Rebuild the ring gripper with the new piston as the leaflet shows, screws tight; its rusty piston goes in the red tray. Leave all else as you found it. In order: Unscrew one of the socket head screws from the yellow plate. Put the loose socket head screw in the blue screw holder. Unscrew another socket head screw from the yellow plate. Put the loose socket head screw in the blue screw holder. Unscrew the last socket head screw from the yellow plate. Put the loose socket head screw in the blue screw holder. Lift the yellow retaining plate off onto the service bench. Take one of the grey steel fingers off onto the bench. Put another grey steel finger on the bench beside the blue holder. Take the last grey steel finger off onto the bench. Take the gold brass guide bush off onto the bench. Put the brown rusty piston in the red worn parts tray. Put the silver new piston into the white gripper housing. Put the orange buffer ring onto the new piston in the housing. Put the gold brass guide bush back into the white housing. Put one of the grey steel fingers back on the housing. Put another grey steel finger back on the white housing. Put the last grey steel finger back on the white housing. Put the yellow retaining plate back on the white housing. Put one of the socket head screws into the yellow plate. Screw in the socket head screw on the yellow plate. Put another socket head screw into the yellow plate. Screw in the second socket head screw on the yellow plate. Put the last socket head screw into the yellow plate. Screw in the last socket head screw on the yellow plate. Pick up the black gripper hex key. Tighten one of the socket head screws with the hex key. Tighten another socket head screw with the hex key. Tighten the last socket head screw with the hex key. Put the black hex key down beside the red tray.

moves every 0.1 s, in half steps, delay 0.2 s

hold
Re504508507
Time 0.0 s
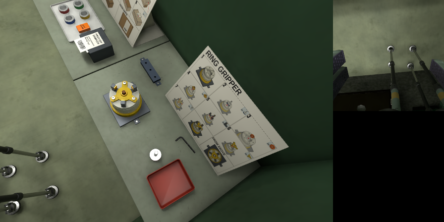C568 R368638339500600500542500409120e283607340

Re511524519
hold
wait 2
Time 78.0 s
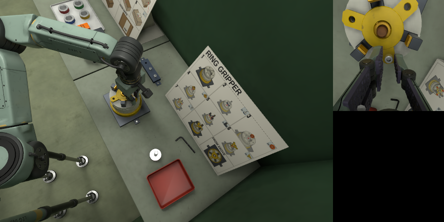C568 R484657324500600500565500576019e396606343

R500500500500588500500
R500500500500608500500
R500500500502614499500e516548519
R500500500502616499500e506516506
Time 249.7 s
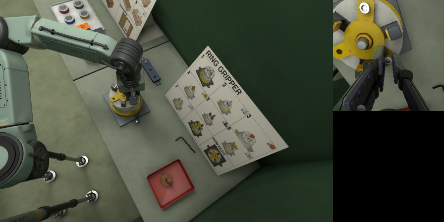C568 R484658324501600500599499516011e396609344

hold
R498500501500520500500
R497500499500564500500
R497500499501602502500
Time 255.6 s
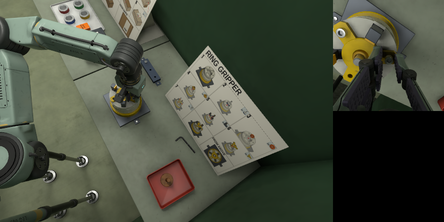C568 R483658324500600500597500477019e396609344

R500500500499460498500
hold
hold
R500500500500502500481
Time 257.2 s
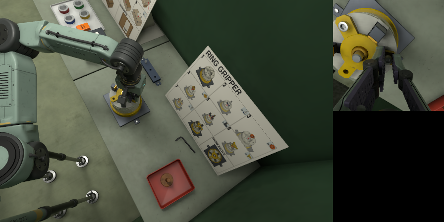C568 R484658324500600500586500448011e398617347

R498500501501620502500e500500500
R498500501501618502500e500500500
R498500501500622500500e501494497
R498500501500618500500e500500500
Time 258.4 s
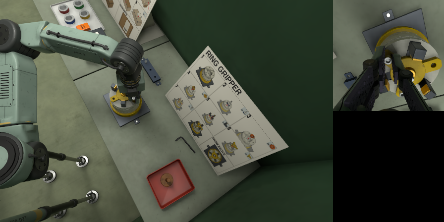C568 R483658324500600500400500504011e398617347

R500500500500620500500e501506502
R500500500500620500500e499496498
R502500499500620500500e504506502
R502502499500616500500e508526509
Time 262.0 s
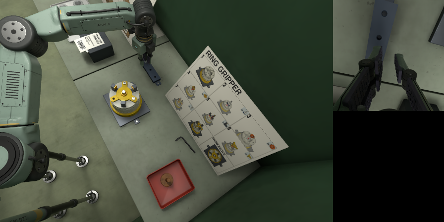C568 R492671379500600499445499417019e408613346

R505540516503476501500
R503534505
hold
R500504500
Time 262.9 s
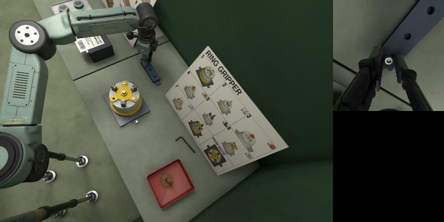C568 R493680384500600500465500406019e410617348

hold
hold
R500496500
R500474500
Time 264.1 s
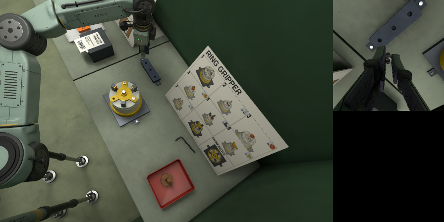C568 R489656375501600501499501400009e403608344

R459472415497398499500e450510497
R459474415496398500500e452514498
R460474417496400500500e460510496
R459472415498400501500e465508495
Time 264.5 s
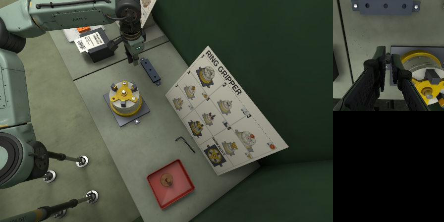C568 R480649357501600501568500427009e391606342

R460472417497400502500e466506494
R459472415497398502500e470500492
R461482421498396501500e472500491
R465496428498398501500e472502491
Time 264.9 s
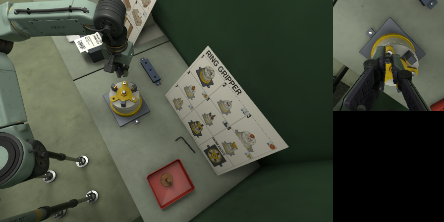C568 R471643339500600501600500492009e383607340

R475516445497426499500e477510497
R483536463497466499500
R492546482496490500500
R498544492498498501500
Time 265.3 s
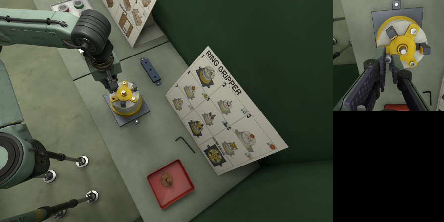C568 R465644326500600501586499551009e378608339

R499530498
hold
R500502500
hold
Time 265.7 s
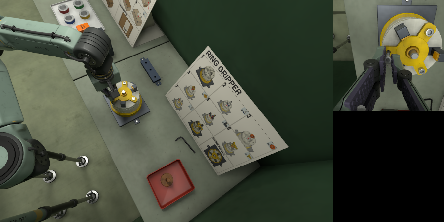C568 R464652324500600500585500552009e377611340

hold
R500502500
R502504499
R502508499
R502510499
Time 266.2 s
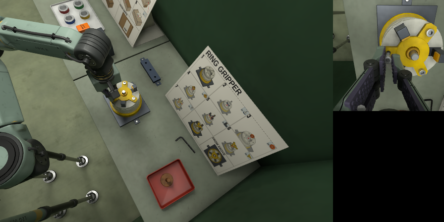C568 R464652324500600500585500552009e377611340

R500512500
R500512500
R500512500
R500510500
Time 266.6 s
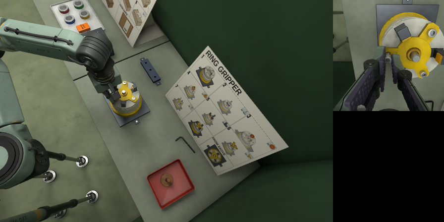C568 R464655324500600500585500552009e377612341

R500510500
R500508500
R500506500
R500500500
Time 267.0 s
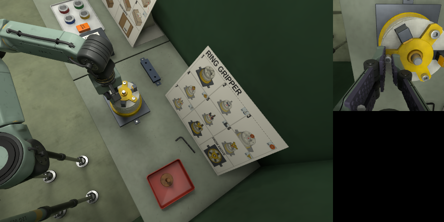C568 R464657324500600500585500552009e377613341

hold
hold
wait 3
R499500498500548500500
R499500498500596500500e504524511
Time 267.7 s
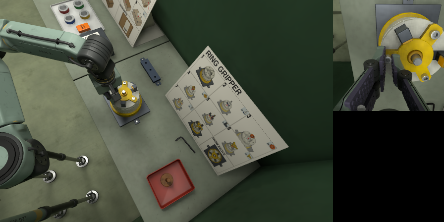C568 R464657324500600500585500552009e377613341

R499500498500614500500e502508503
R500500500500616500500e501504502
R500500500500616500500e500500500
R500500500500616500500e496494498
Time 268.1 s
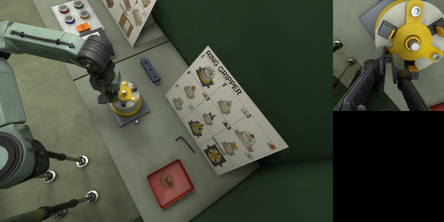C568 R464657324500600500597500477009e379617343

R500500500500618500500e500500500
R498500501500616500500e500502500
R498500501500616500500e496496498
R501500502500614500500e500498500
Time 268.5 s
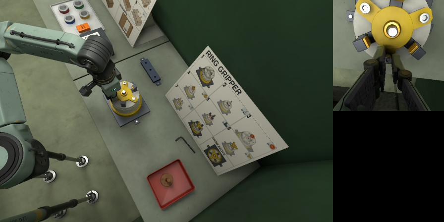C568 R464657324500600500545500411009e378617343

R501500502500616500500e501502502
R501500502502618499500e498494497
R501500502502618499500e501506502
R501500502500618500500e502508503
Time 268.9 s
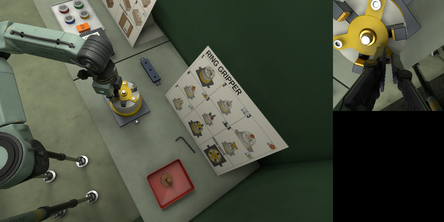C568 R464657324500600500462500407009e378616342

R501500502500616500500e500500500
R501500502501614497500e496498498
R503500501499618498500e498502501
R503500501500618500500e497496499
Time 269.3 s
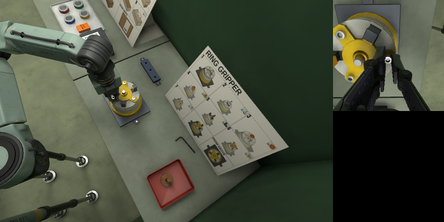C568 R464657324500600500405500469009e378617343

R503500501502616499500e499496498
R503500501502614499500e501504502
R502500499500618500500e500500500
R502500499499618498500e498494497
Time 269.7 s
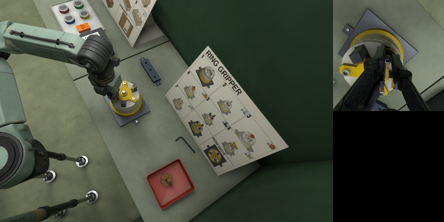C568 R464657324500600500415500552009e378617343

R502500499499614498500e501506502
R502500499500608500500e511530515
R502500499500570500500
hold
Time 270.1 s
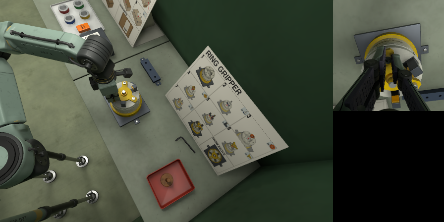C568 R464657324500600500483500599009e379619344

R501500497500504500500
hold
R501500497500500500510
hold
hold
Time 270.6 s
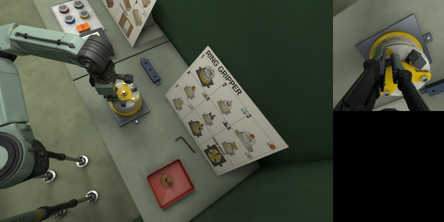C568 R464657324500600500495500600009e380621344

hold
R498500501500492500500
R498500501500452500500e488474488
R500500500500408500500e480450477
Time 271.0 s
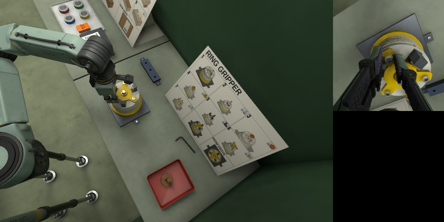C568 R464657324500600500494500600019e380621344

R500500500500388500500e480438470
R500500500499386498500e481440467
R500500500499384498500e489468481
R500498500500384500500e498502501
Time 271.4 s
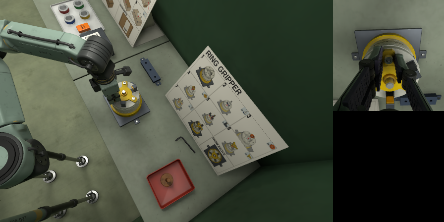C568 R464657324500600500434499575019e376609339

R501500502500384500500e500508504
R501500502500384500500e499496498
R500500500500386500500e499498498
R499500498500384500500e499504503
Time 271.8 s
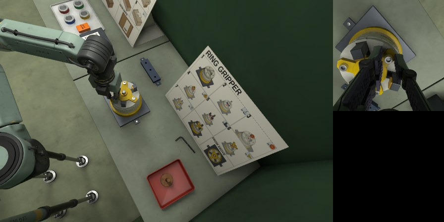C568 R464657324500600500400500499019e376608338

R500500500500382500500e499498498
R500500500500384500500e499496498
R500500500500386500500e501502502
R500500500500384500500e500500500
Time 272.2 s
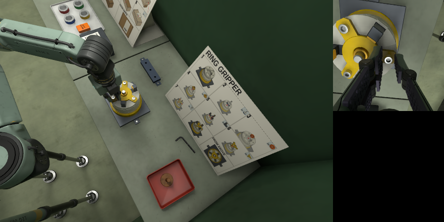C568 R464657324500600500436500423019e376608338

R500500500500384500500e496496498
R500500500500386500500e500500500
R500500500499384498500e500510504
R500500500499382498500e499506503
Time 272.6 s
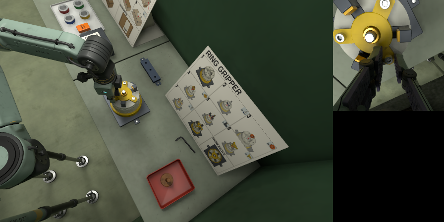C568 R464657324500600500517500401019e376608338

R500500500500384500500e499496498
R500500500498384501500e503500501
R500500500498384501500e501502502
R500500500500394500500e499498498
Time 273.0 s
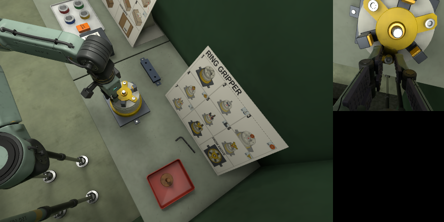C568 R464657324500600500586500449019e376608338

R500500500500430500500
R500500500500476500500
hold
hold
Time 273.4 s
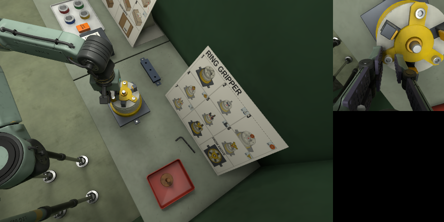C568 R464657324500600500600500509019e375607338

R500500500500500500481
hold
hold
hold
hold
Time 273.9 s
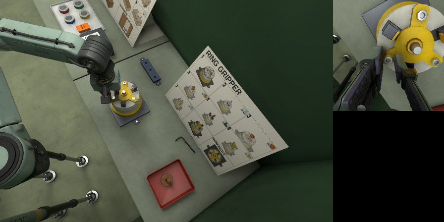C568 R464657324500600500600500509012e376607338

hold
hold
hold
R497500499500526500500
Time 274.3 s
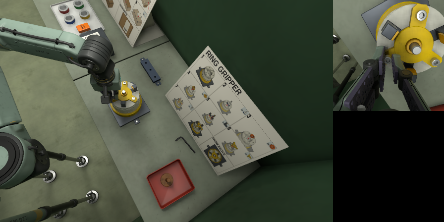C568 R464657324500600500600500509010e376607338

R497500499500572500500
R497500499500604500500e516558530
R497500499500616500500e513536518
R498500501500618500500e507516508
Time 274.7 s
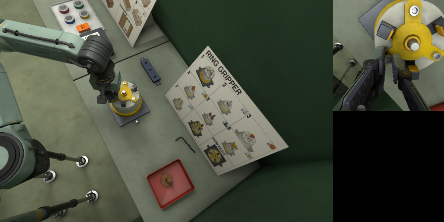C568 R464657324500600500597500475010e377615342

R498500501501616502500e504504502
R498500501501616502500e499494498
R498500501500614500500e496496498
R498500501500616500500e500502500
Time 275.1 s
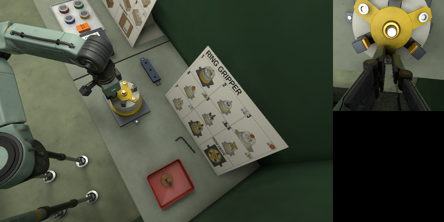C568 R464657324500600500544500410010e378617342

R499500503502618499500e499498498
R499500503502618499500e501504502
R499500503502616499500e501504502
R501500502502616499500e502498499
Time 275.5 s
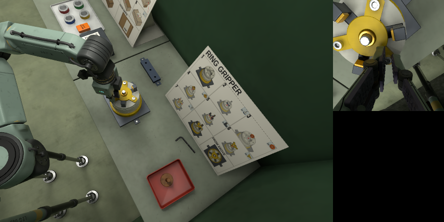C568 R464657323500600499460500408010e378617343

R501500502502616499500e499496498
R501500502502616499500e503502501
R501500502500616500500e499496498
R503500501500616500500e498490497
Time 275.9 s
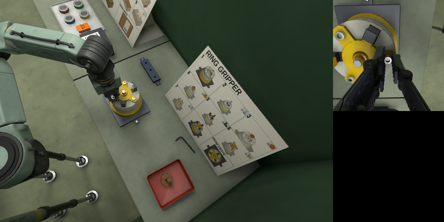C568 R464657324500600500405500470010e378617343

R503500501502616499500e500500500
R503500501502616499500e498502501
R503500501500614500500e499504503
R502500499500616500500e500508504
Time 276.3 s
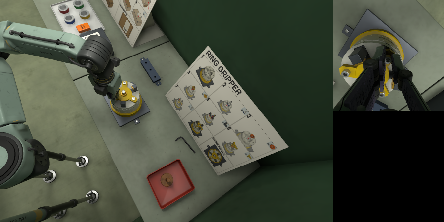C568 R464657324500600500415500553010e378617342

R502500499499618498500e510530513
R502500499499592498500
R502500499500546500500
hold
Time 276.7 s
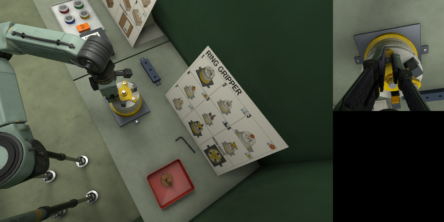C568 R464657324500600500484500599010e380622345

hold
R501500497500498500510
R501500497500500500509
hold
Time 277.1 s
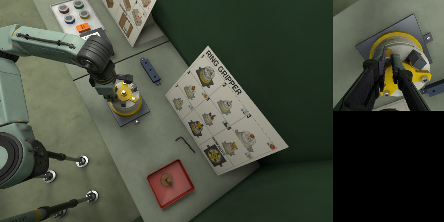C568 R464657324500600500495500600010e380623345

hold
R500500500499490498500
R500500500499450498500e487472487
R500500500500410500500e480448477
